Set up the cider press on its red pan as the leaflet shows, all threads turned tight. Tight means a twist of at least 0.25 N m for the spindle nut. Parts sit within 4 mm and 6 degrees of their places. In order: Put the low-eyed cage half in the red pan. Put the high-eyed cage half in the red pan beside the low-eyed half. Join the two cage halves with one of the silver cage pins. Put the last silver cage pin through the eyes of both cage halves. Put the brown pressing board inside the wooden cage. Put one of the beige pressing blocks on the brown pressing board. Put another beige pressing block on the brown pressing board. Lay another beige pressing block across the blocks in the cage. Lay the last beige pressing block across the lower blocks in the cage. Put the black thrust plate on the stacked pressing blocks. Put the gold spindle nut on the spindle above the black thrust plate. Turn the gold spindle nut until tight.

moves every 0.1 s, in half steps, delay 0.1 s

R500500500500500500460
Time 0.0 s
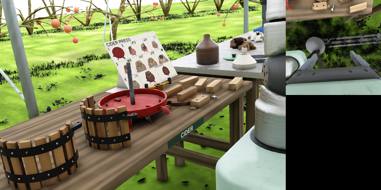C518 R611531516500600500565500576110e582453432

R489502497500500500460
R472504492500500500460
R448510484500500500460
R420516474500498500467
R399518468
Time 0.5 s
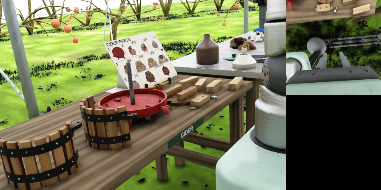C518 R600534512500600500564500577036e580452427

R389520465
R385520465
R383520465500498500500
R383522465
R383522465
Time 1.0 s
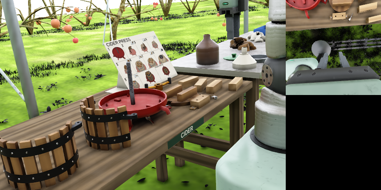C518 R571539503501600500563499577036e577451419

R385522465499498503500
R385522465
R385520465
R385520465500498500500
R383522465
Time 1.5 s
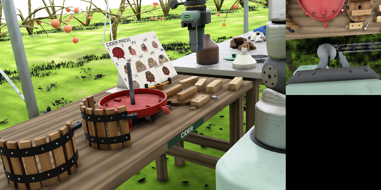C518 R539545494500600500563500578036e574451418

R383522465
R383522465501498502500
R385522465
R384520463
R385520465498498501500
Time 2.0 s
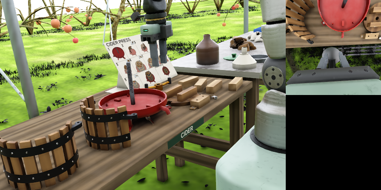C518 R506551484501600500562499579036e566453426

R385522465
R383522465501498502500
R385522465
R387522464e432536537
R397520469500498500500
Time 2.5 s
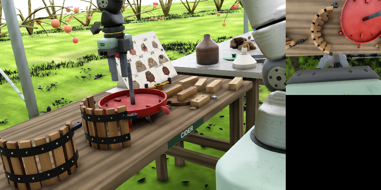C518 R473557474500600500560500580036e549459437

R413516474
R436512479
R460508488
R477504495
R489500497
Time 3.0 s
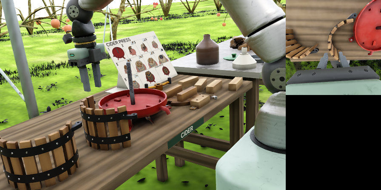C518 R455560468501600500560499580036e535467442

R495500497
hold
hold
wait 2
R493520498
R488540496
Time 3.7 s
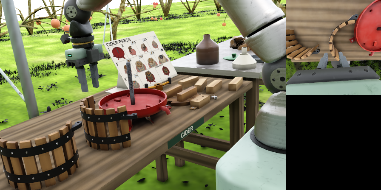C518 R454560468500600500560500580036e534468443

R484558495498502501500
R485568494
R491572497
R497564499501500502500
R500550500
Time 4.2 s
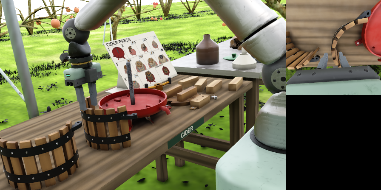C518 R450578466500600499560500580036e525475446

R502536499
R500520500
hold
hold
R500498500500500500464
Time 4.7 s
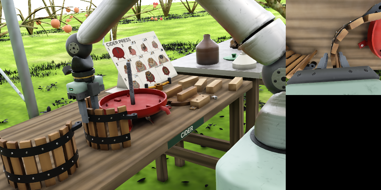C518 R450585466500600500560501580036e524477447

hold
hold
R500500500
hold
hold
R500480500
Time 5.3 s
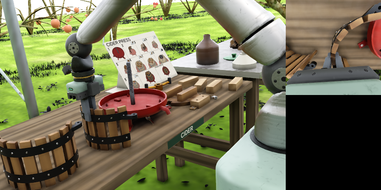C518 R450585466500600500561500580012e524477447

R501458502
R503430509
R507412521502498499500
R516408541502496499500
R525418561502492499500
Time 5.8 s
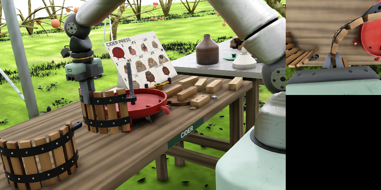C518 R451569470500600499560501580012e529472445

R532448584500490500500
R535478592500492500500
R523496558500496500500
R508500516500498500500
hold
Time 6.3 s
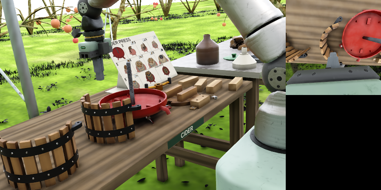C518 R459559488499600500554501584000e536471450

hold
R500500500
R499500498500500500536
R496508489500494500500
R494516475500488500500
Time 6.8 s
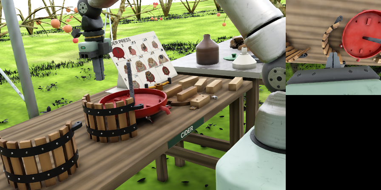C518 R459559487499600500554501584017e536471450

R489526461500482500500
R486532452502476499500
R488530458502478499500
R492518471500486500500
R497510484
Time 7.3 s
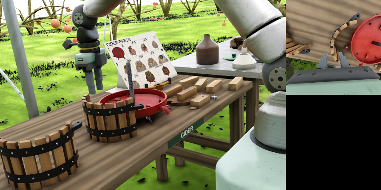C518 R456566477500600500538500593036e534471448

R497506491500496500500
hold
hold
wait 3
R501512502
R503528503500498500500
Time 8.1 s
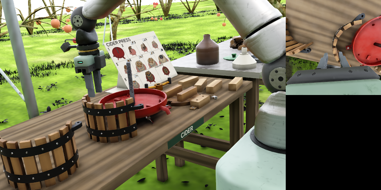C518 R455567475500600500535500594036e533471448

R503544503498496501500
R503552503498496501500
R501550502
R500544500
R500536500
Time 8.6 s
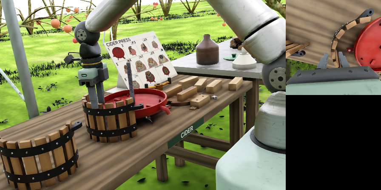C518 R456579476500600499533501594036e530475451

R500526500
R500514500
hold
hold
R500498500500500500464
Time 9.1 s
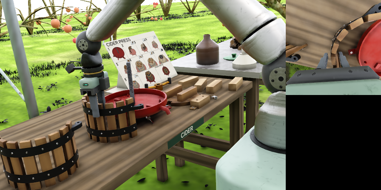C518 R456585476500600499533501594036e528477452

hold
R500500500
hold
hold
R500500500500500500500
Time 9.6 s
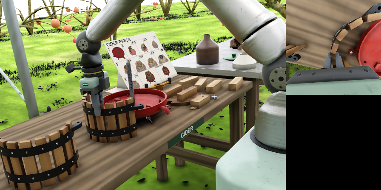C518 R456585476500600500533500594012e528477452

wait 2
R500484500
R500464500
R502438506
R502420512502502499500
R506410525502504499500
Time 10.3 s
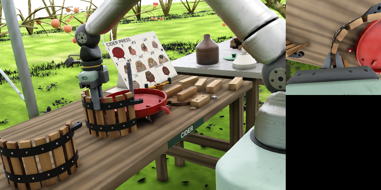C518 R456578476500600499533501594012e530474451

R514414542501506502500
R522436566501510502500
R526464584502514499500
R529488592502516499500
R530504589502514499500
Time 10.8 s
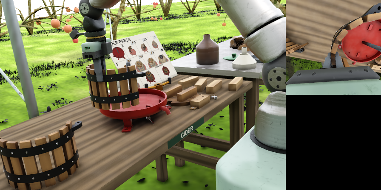C518 R461559491500600499541501591012e536471452

R526522571502510499500
R520534548500508500500
R513530525
R509522514
R504512505
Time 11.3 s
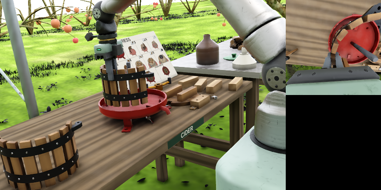C518 R467565508500600498549501587012e537476460

R503504503e504502505
Re506500504
R500498500503500501500
hold
R500498500502500499500
